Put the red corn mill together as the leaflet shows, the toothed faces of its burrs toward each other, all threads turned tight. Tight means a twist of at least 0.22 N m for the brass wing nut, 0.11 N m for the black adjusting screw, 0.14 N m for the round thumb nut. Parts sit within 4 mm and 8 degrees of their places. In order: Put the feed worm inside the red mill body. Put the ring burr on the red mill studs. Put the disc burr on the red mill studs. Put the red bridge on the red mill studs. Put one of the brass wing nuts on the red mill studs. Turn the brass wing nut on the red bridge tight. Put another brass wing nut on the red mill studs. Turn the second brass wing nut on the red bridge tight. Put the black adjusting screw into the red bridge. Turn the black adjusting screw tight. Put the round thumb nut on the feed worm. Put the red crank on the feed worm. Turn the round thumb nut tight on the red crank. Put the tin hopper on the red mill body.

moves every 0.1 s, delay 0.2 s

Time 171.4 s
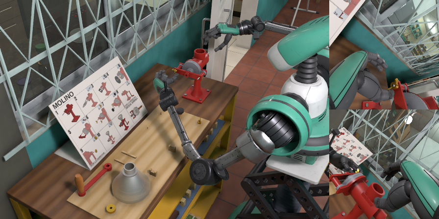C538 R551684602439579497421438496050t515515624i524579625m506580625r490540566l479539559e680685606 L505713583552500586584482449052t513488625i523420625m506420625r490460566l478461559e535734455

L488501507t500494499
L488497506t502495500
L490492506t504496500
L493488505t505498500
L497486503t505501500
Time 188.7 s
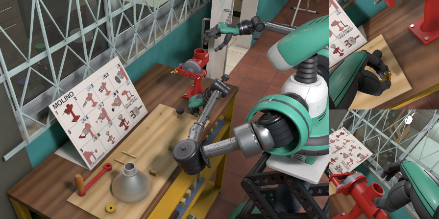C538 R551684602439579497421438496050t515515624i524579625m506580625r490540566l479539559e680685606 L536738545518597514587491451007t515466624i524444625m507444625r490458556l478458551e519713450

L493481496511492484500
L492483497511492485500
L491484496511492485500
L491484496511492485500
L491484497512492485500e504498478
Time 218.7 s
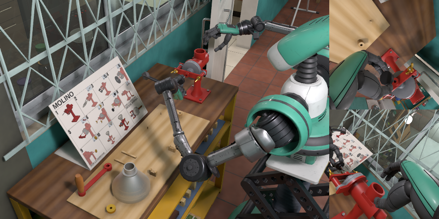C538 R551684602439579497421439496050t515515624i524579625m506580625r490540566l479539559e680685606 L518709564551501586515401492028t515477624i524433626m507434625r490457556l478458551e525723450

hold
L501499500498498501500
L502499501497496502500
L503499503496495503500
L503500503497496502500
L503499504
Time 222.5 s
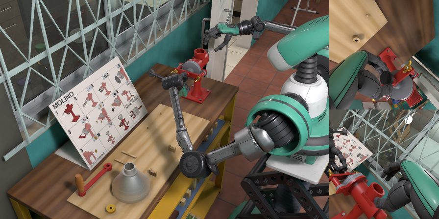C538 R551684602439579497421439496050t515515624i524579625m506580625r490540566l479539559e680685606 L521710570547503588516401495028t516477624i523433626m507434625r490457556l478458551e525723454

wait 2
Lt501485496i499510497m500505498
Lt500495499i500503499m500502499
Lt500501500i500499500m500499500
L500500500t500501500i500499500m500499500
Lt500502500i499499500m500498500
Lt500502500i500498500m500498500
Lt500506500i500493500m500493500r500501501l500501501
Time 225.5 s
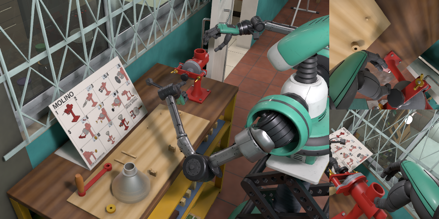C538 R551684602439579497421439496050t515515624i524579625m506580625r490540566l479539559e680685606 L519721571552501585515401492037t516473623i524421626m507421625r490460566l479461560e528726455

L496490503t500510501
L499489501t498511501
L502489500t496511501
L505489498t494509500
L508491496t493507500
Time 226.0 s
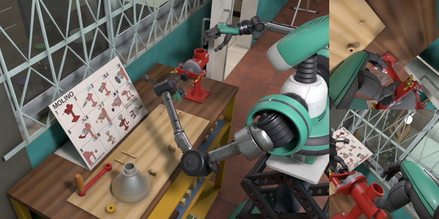C538 R551684602439579497421439496050t515515624i524579625m506580625r490540566l479539559e680685606 L516717573552501586515401492045t522482624i524421626m507421625r490460566l479461560e526724457

L510495495t492504499
L511498494t491501499
L510502494t490498499
L509505494t492494500
L507509495500500500500t494492500
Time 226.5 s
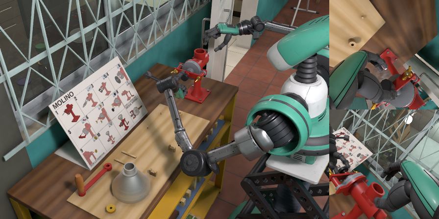C538 R551684602439579497421439496050t515515624i524579625m506580625r490540566l479539559e680685606 L520713571552501586515401492058t517494624i524421626m507421625r490460566l479461560e526725455

L505511497t497490500e502503491
L502513499t501489500
L499513500t503488500
L495513502t506489501
L492510503t509490501
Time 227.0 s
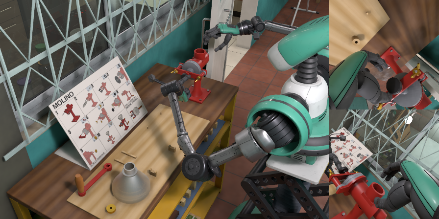C538 R551684601439579497421438496050t515515624i524579625m506580625r490540566l479539559e680685606 L523717569552500585515401491054t507491623i524421626m507421625r490460566l479461560e527726452

L489507505t511492501
L488503506t513496501
L489498507t513502501
L491494506t511507501
L494492505t507510501
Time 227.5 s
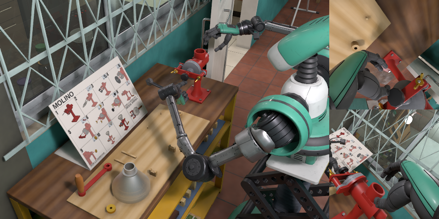C538 R551684602439579497421439496050t515515624i524579625m506580625r490540566l479539559e680685606 L518721571552501586515401492038t515474624i524421626m507421625r490460566l479461560e527726454

L497490503t503511501
L499490501t499511500
L501489499t496510500
L504490497t494508500
L506492496t493504500
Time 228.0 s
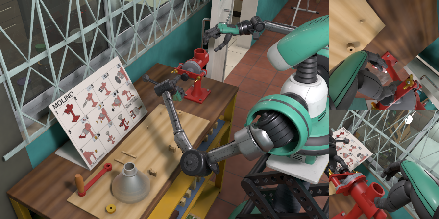C538 R551684602439579497421439496050t515515624i524579625m506580625r490540566l479539559e680685606 L516717573552501585514401492048t523484624i524421626m507421625r490460566l479461560e526724457

L509495495t492502500
L510498495t491499500
L510502495t491497500
L509505495t491494500
L508508496t493491499
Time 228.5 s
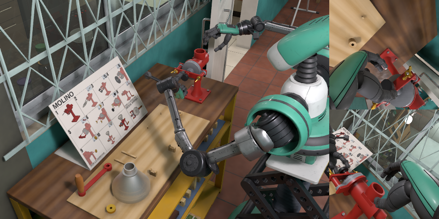C538 R551684602439579497421439496050t515515624i524579625m506580625r490540566l479539559e680685606 L520714571552501586514401492058t518494624i524421626m507421625r490460566l479461560e526724455

L505510497t496489499
L502508498t500488500
Lt503489500
L498502500t506490500
Lt507491500
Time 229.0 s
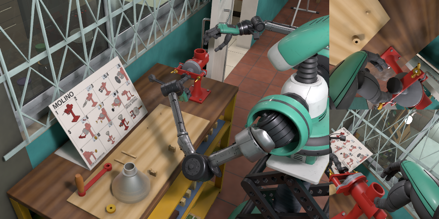C538 R551684602439579497421438496050t515515624i524579625m506580625r490540566l479539559e680685606 L523716569552501585515401492053t507489624i524421626m507421625r490460566l479461560e527726452

Lt509492500
Lt510492500
Lt511493500
L496502501t512494500
L495506501t513494500
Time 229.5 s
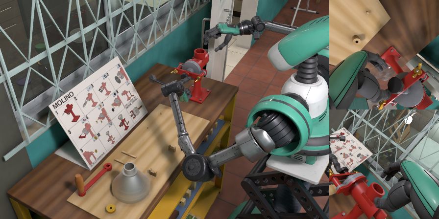C538 R552684601438579497421438496050t515515624i524579625m506580625r490540566l479539559e680685606 L524716569552501585515402492049t509485624i524421626m507421625r490460566l479461560e527726452

L494510502t513494500
L492512503t514494500
L489509505t515494500
L487505506t515497500
L487501506t514504501
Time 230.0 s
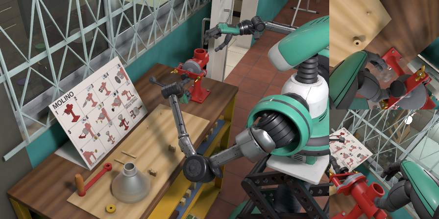C538 R552684601438579497421438496050t515515624i524579625m506580625r490540566l479539559e680685606 L523720569552501585515402492043t511480623i524421626m507421625r490460566l479461560e528727452

L490497506t508509501
L493495505t502510501
L495492504t500509501
L496491503t495508501
L498490501t493507501
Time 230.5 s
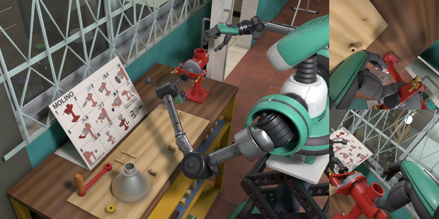C538 R551684602439579497421438496050t515515624i524579625m506580625r490540566l479539559e680685606 L517719572552501585515401492046t527482624i524421626m507421625r490460566l479461560e527725456

L500490499t491505500
L504490498t493503500
L507491496t492502500
L509494495t491500500
L510498494t490499499
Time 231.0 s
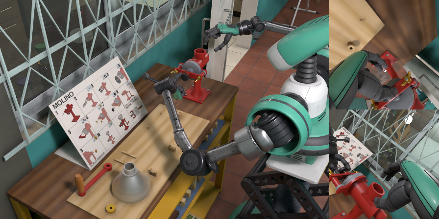C538 R551684602439579497421439496050t515515624i524579625m506580625r490540566l479539559e680685606 L517715572552501586514401492053t522489625i524421626m507421625r490460566l479461560e526724457

L510502494t490496499
L510506495t491493499
L508509496t494490499
L505512497t497489499
L501512499t501489500
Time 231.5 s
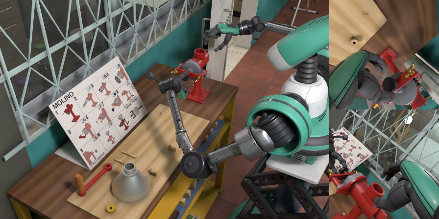C538 R551684602439579497421438496050t515515624i524579625m506580625r490540566l479539559e680685606 L522715570552501586515401492057t509493624i524421626m507421625r490460566l479461560e527725454

L498513500t504489500
L495512502t507490501
L492510503t509492501
L489506505t511495501
L489502506t512499501
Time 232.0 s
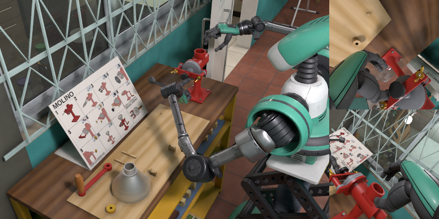C538 R552684602439579497421438496050t515515624i524579625m506580625r490540566l479539559e680685606 L522720570552501585515401492046t506482623i524421626m507421625r490460566l479461560e528727453

L490498506t511504501
L492494506t509508501
L494491505t505510501
L496490503t502511500
L499489501t498512500
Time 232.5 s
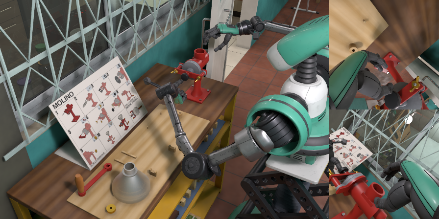C538 R551684602439579497421439496050t515515624i524579625m506580625r490540566l479539559e680685606 L517719572552501585515401492041t522477624i524421626m507421625r490460566l479461560e527725456

L502489499t496511500
L504490498t494507500
L506492496t493505500
L509495495t492502500
L510498494t492499500
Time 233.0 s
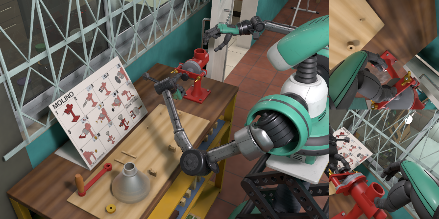C538 R551684602439579497421439496050t515515624i524579625m506580625r490540566l479539559e680685606 L517714572552501586514401492054t520490624i524421626m507421625r490460566l479461560e526724457

L510502495t493496500
L509505495t493493500
L507509496t495491500
L505511497t497490500
L502513499t500488500
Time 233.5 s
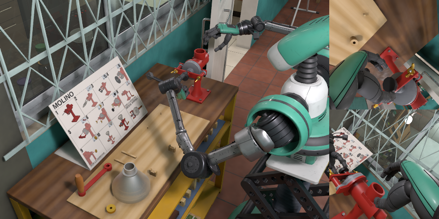C538 R551684602439579497421438496050t515515624i524579625m506580625r490540566l479539559e680685606 L522714570552501586515401492058t513494624i524421626m507421625r490460566l479461560e527725454

L498513500t503488500
L494512502t506489500
L491510504t508490500
L489507505t510493500
L488503506t512498501
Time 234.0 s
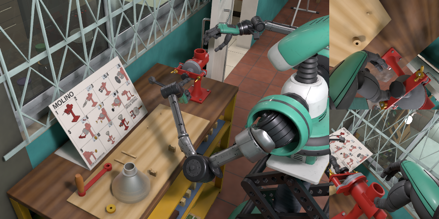C538 R552684602438579497421438496050t515515624i524579625m506580625r490540566l479539559e680685606 L522719570552501585515401492047t506483623i524421626m507421625r490460566l479461560e528727453

L489498506t511503501
L492495506t508507501
L496496503t504509501
L499498501t501510501
Lt498510501
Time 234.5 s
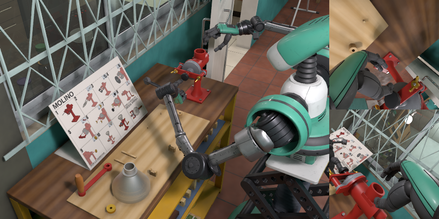C538 R551684602439579497421439496050t515515624i524579625m506580625r490540566l479539559e680685606 L517720572552501585515401492041t520477624i524421626m507421625r490460566l479461560e527726456

Lt496510501
L501498500t495511501
L499494502t493511500
L497490503t492511500
L499487501t491511500
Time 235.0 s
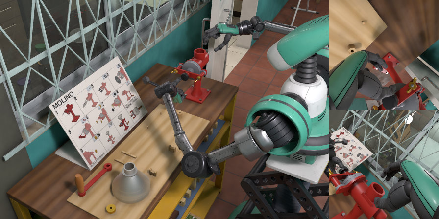C538 R551684602439579497421439496050t515515624i524579625m506580625r490540566l479539559e680685606 L516720573552501586514401492046t521482625i524421626m507421625r490460566l479461560e527725456

L503486499t491509499
L507487497t491506499
L510490495
L511495493t494499499e499500491
L512499493t497496500
